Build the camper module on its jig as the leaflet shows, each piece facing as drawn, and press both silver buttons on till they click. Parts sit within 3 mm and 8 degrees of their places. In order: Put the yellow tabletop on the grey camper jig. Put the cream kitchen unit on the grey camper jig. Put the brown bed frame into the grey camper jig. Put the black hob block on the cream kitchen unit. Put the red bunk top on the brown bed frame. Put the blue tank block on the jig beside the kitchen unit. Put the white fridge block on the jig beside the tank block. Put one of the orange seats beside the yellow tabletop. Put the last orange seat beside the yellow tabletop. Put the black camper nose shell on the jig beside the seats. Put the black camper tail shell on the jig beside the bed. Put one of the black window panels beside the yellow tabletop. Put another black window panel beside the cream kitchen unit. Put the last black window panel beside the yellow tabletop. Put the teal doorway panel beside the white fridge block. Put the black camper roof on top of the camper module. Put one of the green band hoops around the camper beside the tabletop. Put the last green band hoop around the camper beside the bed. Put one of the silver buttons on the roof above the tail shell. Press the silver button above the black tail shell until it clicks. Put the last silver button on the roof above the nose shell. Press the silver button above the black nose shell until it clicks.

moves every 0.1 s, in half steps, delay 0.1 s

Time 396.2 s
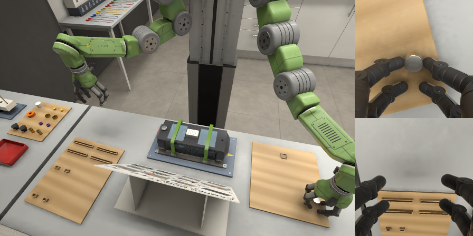C548 R399642413500600500597500474069t519457647i518543646m482543647r482457647e461598455 L612686309500600500581500441022t518518647i518480646m482486647r482514647e592608382

Li500500501m500505500r500495500
Li500499501m500505500r500495500
Lm500505500r500495500
Lt500497499i500503499m500502499r500498499
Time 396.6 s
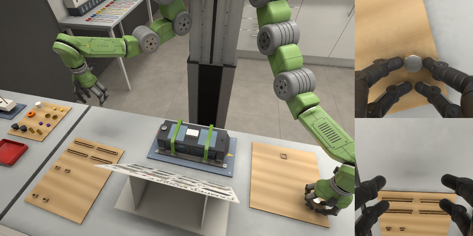C548 R399642413500600500597500474069t519457647i518543646m482543647r482457647e461598455 L612686309500600500581500441023t518518647i518479647m482492647r482508647e592608382

Lt500493498i500508498m500506497r500494497
Lt500490496i500513495m500511494r500489494
L499496502i500514495m500512494r500488494
L498488504t500491496i500515495
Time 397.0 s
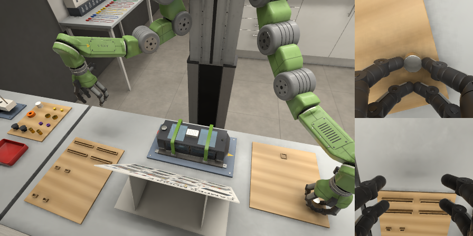C548 R399642413500600500597500474069t519457647i518543646m482543647r482457647e461598455 L612687309500600500581500441019t518516646i518480646m482494646r482506646e592609382

L493476506500498500500t500491497
L476464520500490500500
L456454533500480500500
L439452548500472500500
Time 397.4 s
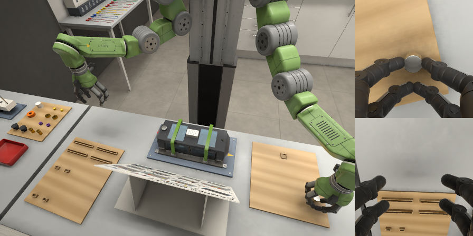C548 R399642413500600500597500474069t519457647i518543646m482543647r482457647e461598455 L607679312500600499585499447019t518516647i518481646m482494646r482506645e589613388

L427454554502468501500
L421458558502466501500
L421460558502466501500
L421462560504464502500
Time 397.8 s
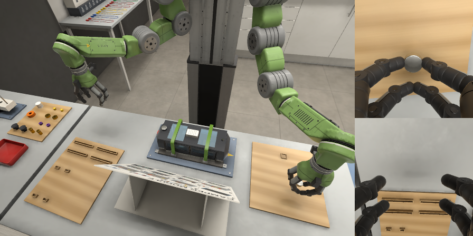C548 R398642413500600500597500474069t519457647i518543646m482543647r482457647e461598455 L594671322501600499594499467019t518516647i518481646m482494646r482506645e581621400

L421462560504464502500
L421462558502464501500
L421462558502464501500
L421462558504464502500
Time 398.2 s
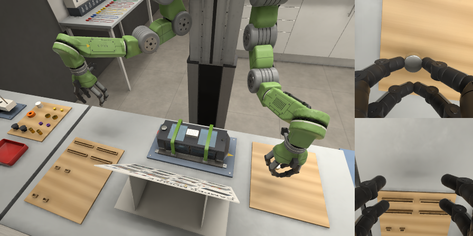C548 R398642413500600500597500474069t519457647i518543646m482543647r482457647e461598455 L577663335501600499600499493019t518516647i518481646m482494646r482506645e575623411

L421462558504464502500
L421462558502464501500
L421462558502464501500
L421464558504466502500
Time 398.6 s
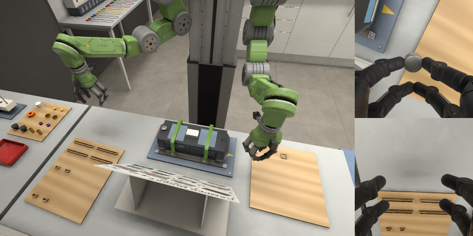C548 R398643413500600500597500474069t519457647i518543646m482543647r482457647e461598455 L557653349501600499597499523018t518516647i518481646m482494646r482506645e571619419

L423468559501466503500
L429478555501466503500
L439490548502472501500
L463506530502482501500
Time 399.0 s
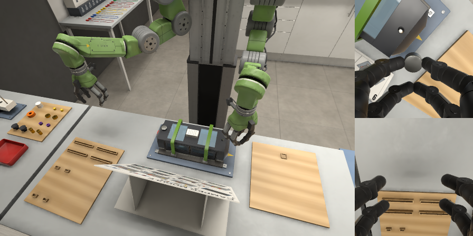C548 R398642413500600500597500474069t519457647i518543646m482543647r482457647e461598455 L542648360501600500589499545019t518516647i518481646m482494646r482506645e569614426

L486516512
L498514504t500490496i500513496
Le505464509
Le505460509
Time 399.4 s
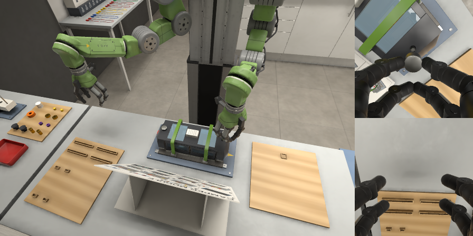C548 R398643413500600500597500474069t519457647i518543646m482543647r482457647e461598455 L540651361500600500588500548019t518516646i518481646m482494646r482506645e569616427

hold
Le503460508
Le503460508
Le503460508
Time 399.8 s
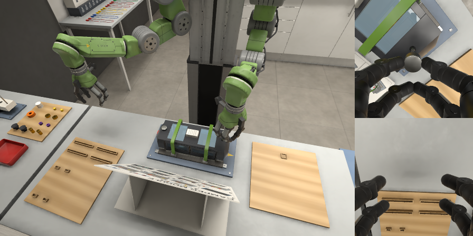C548 R398642413500600500597500474069t519457647i518543646m482543647r482457647e461598455 L540651362500600500588500548019t518516646i518481646m482494646r482506645e569616427

L503500499
hold
hold
hold
L502504505
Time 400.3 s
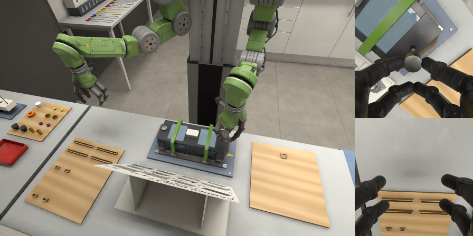C548 R398643413500600500597500474069t519457647i518543646m482543647r482457647e461598455 L540651361500600500588500548019t518516646i518481646m482494646r482506645e569616427

L500510504
L500520506e502508505
L500528506e502508510
L500530506e503510508
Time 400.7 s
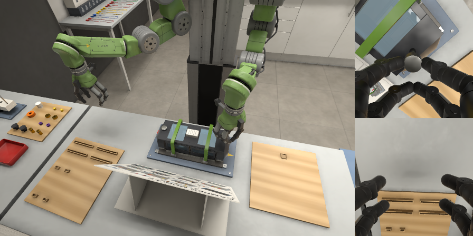C548 R398643413500600500597500474069t519457647i518543646m482543647r482457647e461598455 L540655362500600500588500548019t518516646i518481646m482494646r482506645e570618428

L500526504499498502500e502510505
L501520503
L502514501
L502510501
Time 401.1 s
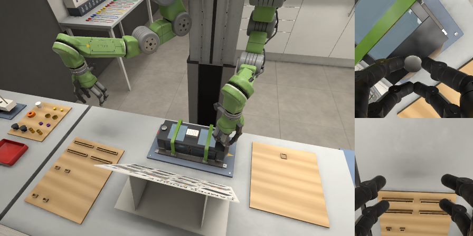C548 R398642413500600500597500474069t519457647i518543646m482543647r482457647e461598455 L539660362500600500587500549019t518516646i518481646m482494646r482506645e570620429

L502508501
hold
hold
hold
Lt500493497i500510496m500509496r500492496
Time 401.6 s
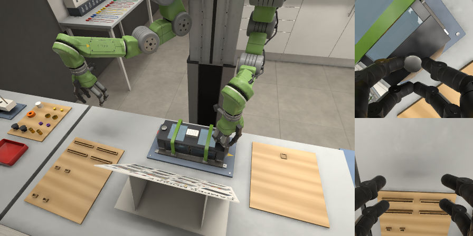C548 R398643413500600500597500474069t519457647i518543646m482543647r482457647e461598455 L539661362500600500587500549021t518517646i518480646m482493646r482507646e570620430

Lt500498499i500504499m500503499r500497499
Lt500501500i500499500m500499500r500501500
Lt500501500i500499500m500499500r500501500
Lt500502500i500498500m500498500r500502500
L501496503t500502500i500498500m500498500r500502500
L501490503t500505500i500495500m500493500r500507500
L502484501t500497500i500503500m500502501r500499501
L500482500t500495500i500505500r500497501
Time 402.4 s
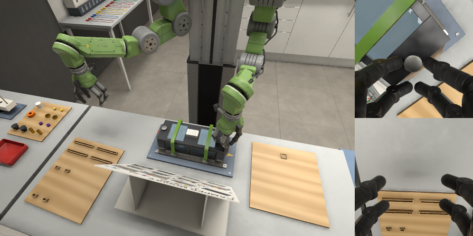C548 R398643413500600500597500474069t519457647i518543646m482543647r482457647e461598455 L539660362500600500587500549028t518521647i518476647m482489646r482511646e570620429

L499482502t500495500i500505500m500504500
L501488503t500495500i500505500m500505500r500495500
L502494501t500495500i500505500e500490500
Lt500495500i500505500e500492500
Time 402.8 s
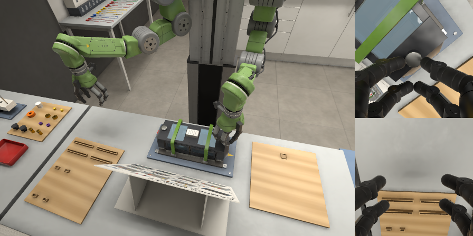C548 R398643413500600500597500474069t519457647i518543646m482543647r482457647e461598455 L539657362500600500587500549015t518513647i518483647m482493647r482507647e570618429

L502500501t500495500i500505500r500497499
L502504501t500495500i500505500
L502504501t500495500i500505500
L501504503t500496500i500505500
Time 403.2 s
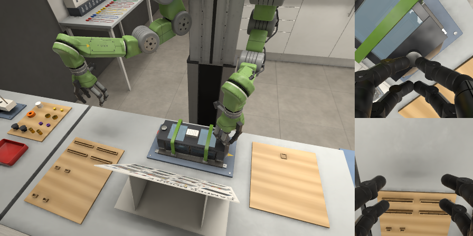C548 R398643413500600500597500474069t519457647i518543646m482543647r482457647e461597455 L539658362500600500587500549001t518506647i518489647m482494648r482507648e570618429

L501504503i500505500
Li500506500
L504504502t500494497i500509496m500511495r500489495
Lt500488494i500517491m500519490r500480490
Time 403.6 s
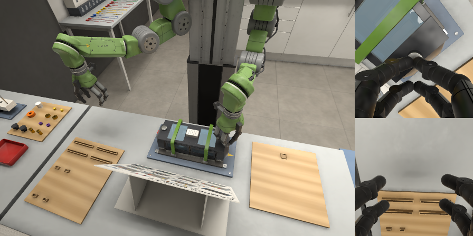C548 R398643413500600500597500474069t519457647i518543646m482543647r482457647e461597455 L539658362499600500587501549000t518505647i518492647m482494648r482507647e570618429

Lt500482490i500525485m500527484r500472484
Lt500478487i500530480m500533478r500467478
Li500530481
hold
L502506501
L501508503
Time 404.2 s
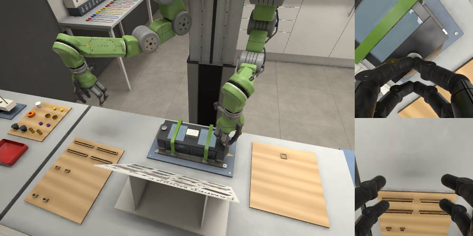C548 R398642413500600500597500474069t519457647i518543646m482543647r482457647e461597455 L539658362499600500587501549000t519503646i518493646m482495647r482505647e570618429

L501512503
L502516501
L504518502
L504520502
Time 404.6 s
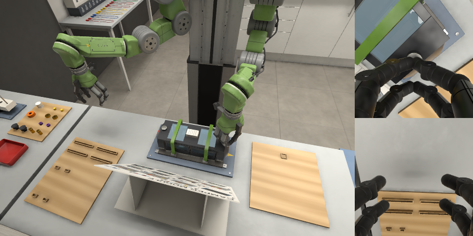C548 R398642413500600500597500474069t519457647i518543646m482543647r482457647e461597455 L539659362499600500587501549000t519503646i518493646m482495647r482505647e570618429

hold
hold
L504508502
L504496502501502498500t500480489i500529483m500531480r500469480
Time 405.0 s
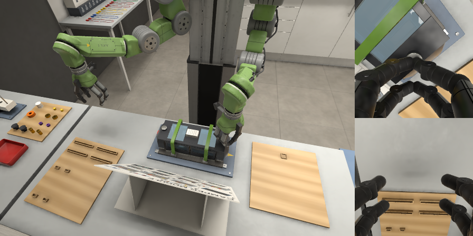C548 R398643413500600500597500474069t519457647i518543646m482543647r482457647e461598455 L539658362499600500587501548000t518503646i518493646m482495647r482505647e570618429

L504478500499508497500t500499500i500510496m500512494r500488494
L510462498496518498500t500539508i500467508m500467507r500533507
L516464494496532498500t500563503i500442503m500440503r500556504
L521476491494544498500t500558498i500436498m500435498r500566498
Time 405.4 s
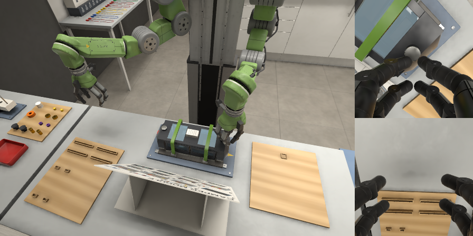C548 R398643413500600500597500474069t519457647i518543646m482543647r482457647e461597455 L540653361500600499593500536056t518539654i518467653m482468654r482531654e570615429

L523486488494552498500t500535493i500459493
L523490486494554500500t500516495m500481494r500521494
L523490486494552500500t500507498
L523490486494552500500
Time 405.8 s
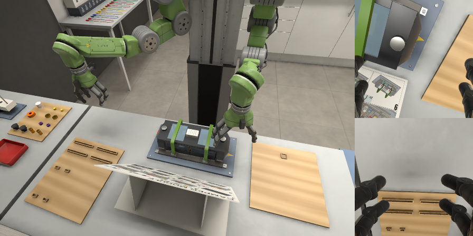C548 R398642413500600500597500474069t519457647i518543646m482543647r482457647e461597455 L545650358500600494600500497126t518575647i518427647m482427647r482573647e571613430

L523490486496552500500
L525492487496552500500t500499500
L524492489493552501500
L523492488494552504500
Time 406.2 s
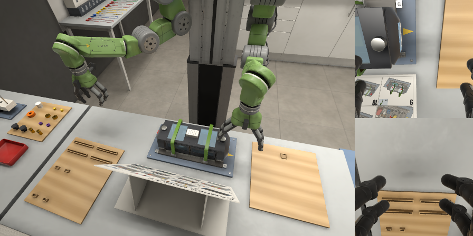C548 R398642413500600500597500474069t519457647i518543646m482543647r482457647e461597455 L550648354495599491589500454126t518574646i518426647m482426647r482574647e573611430

L523490486495552502500
L523492486495552502500
L523492486496550505500
L523490486496552505500
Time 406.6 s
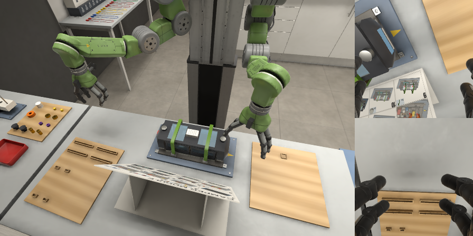C548 R398642413500600500597500474069t519457647i518543646m482543647r482457647e461597455 L555646351488599491564501424126t518574646i518426647m482426647r482574647e574609429

L523490486496552505500
L525492487496552505500
L525490487496552505500
L523490486498552506500
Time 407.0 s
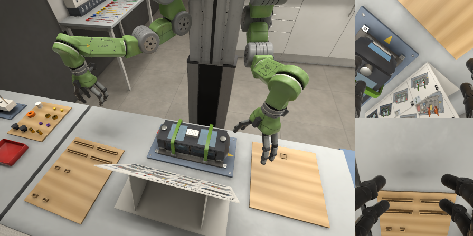C548 R398642413500600500597500474069t519457647i518543646m482543647r482457647e461597455 L559645348482598494534500406126t518574646i518426647m482426647r482574647e575605425

L523492486498552504500
L524490484498552504500e506486466
L521490485498548506500e507490464
L518494488500540504500e508490466
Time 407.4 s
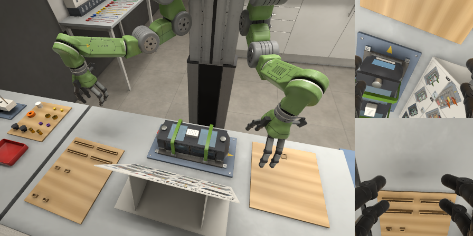C548 R398642413500600500597500474069t519457647i518543646m482543647r482457647e461598455 L564643344477597502493500400126t518574646i518426647m482426647r482574647e576602418

L514494493501530503500e506492474
L510496498499518502500e504498484
L504498500497508501500e503500493
hold
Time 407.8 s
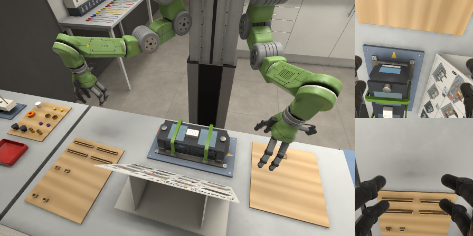C548 R398642413500600500597500474069t519457647i518543646m482543647r482457647e461597455 L565643343476597505481500402126t518574646i518426647m482426647r482574647e577601415

L501498503500500500500
hold
hold
hold
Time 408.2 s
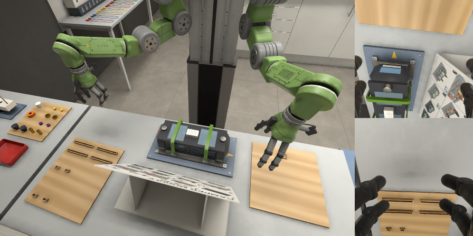C548 R398642413500600500597500474069t519457647i518543646m482543647r482457647e461597455 L565642343476597505481500402126t518574646i518426647m482426647r482574647e577600415

hold
hold
hold
hold
